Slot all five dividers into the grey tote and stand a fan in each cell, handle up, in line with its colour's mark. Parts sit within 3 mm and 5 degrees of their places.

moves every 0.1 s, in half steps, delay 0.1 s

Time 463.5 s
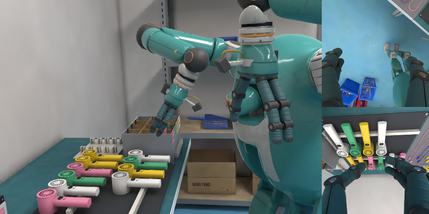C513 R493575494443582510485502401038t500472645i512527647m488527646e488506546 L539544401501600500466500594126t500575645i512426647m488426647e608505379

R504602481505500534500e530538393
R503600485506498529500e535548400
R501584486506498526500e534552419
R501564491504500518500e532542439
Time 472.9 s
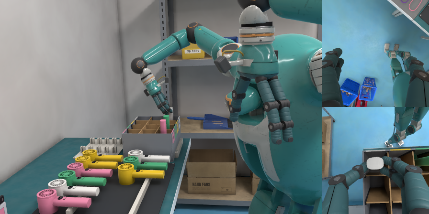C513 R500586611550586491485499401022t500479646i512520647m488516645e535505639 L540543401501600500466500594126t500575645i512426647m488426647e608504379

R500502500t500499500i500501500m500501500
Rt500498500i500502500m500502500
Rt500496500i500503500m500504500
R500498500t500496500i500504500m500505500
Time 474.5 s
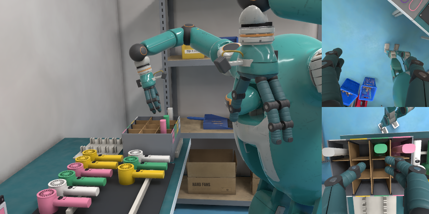C513 R487576578522597496485500401038t500472646i512527647m488527647e524507635 L540543401501600500466500594126t500575645i512426647m488426647e608504379

R464514400505500528500e432514458 Le500502500
R461512400505500528500
R463512401505500528500
R464512403505500528500
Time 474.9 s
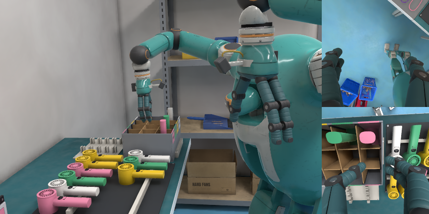C513 R478579555502600500485501401038t500472646i512527647m488527647e508511624 L539544401501600500466500594126t500575645i512426647m488426647e608505379

R463512401505500528500
R463512401503500527500
R463514401504500525500e439514410
R463514401505500528500
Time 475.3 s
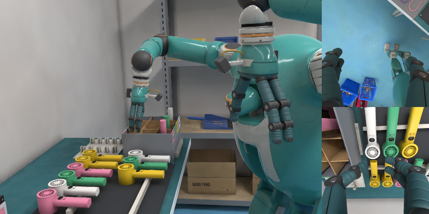C513 R470581533482598504485501401038t500472646i512527647m488527647e493515605 L539543401501600500466500594126t500575645i512426647m488426647e608505379

R464514403505500528500
R464514403505500528500
R463512401505498528500
R463512401505498528500
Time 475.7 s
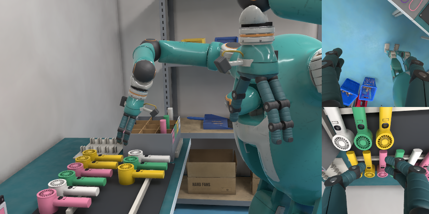C513 R461584511462592507485501401038t500472646i512527647m488527647e484519582 L539544401501600500466500594126t500575645i512426647m488426647e608505379

R464514403505500528500e486512389
R463514401505500528500e496512389
R461518403505498528500e505520390
R463524404505498528500
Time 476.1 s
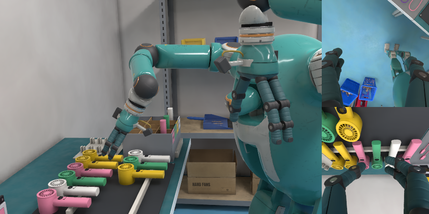C513 R453587489443582511485502401038t500472646i512527647m488527647e483523557 L540543401500600500466500594126t500575645i512426647m488426647e608505379

R465536408506500529500
R467544412505500531500
R472554423505498531500
R477558436505498528500
